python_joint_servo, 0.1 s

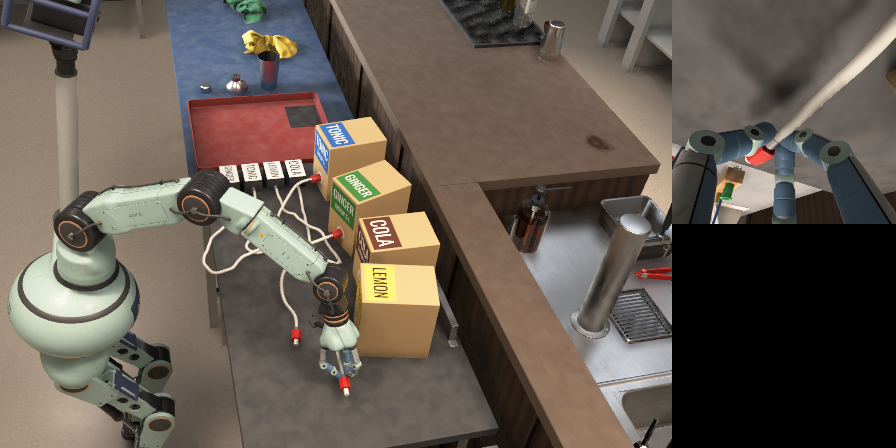R joints 32 49 65 -12 43 -26, 555 -424 51, 13 -34 -93, 99 7 11, 4, tips 0 -17 145, 2 4 146, -7 5 141. Torso joints 261. Base. Camera 194 -1452 1504, 21 72 -67, 97 -23 7
arm.servo_j([0.560, 0.851, 1.136, -0.215, 0.744, -0.452])
arm.gripper.move(0.004)
arm.move_thumb(0.000, -0.017, 0.145)
arm.move_index(0.002, 0.004, 0.146)
arm.move_middle(-0.007, 0.005, 0.141)
torso.move(0.261)
base.move(0.000, 0.000, 0.000)

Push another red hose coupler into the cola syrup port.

arm.servo_j([0.565, 0.767, 1.185, -0.164, 0.750, -0.625])
arm.gripper.move(0.041)
arm.move_thumb(0.000, 0.017, 0.121)
arm.move_index(-0.037, -0.021, 0.098)
arm.move_middle(0.023, -0.013, 0.111)
